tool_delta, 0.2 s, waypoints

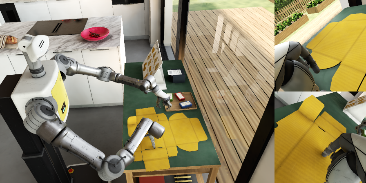R 34 1133 942, 1 100 2, -12 -2 99, 76, tips 8 -13 132, 16 110 135, 6 47 80, -11 44 72. L 139 1104 1195, 4 98 -18, -91 11 40, 24, tips 15 -23 122, 17 -79 124, 7 -47 81, -11 -44 71. Base. Camera 1967, -3 61 79, 100 5 0

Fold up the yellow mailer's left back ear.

R501497514502501501485t501508502i500488502m500500500r500500500 L499501516500500499499t500500500i500500500m500500500r500500500 B500500500
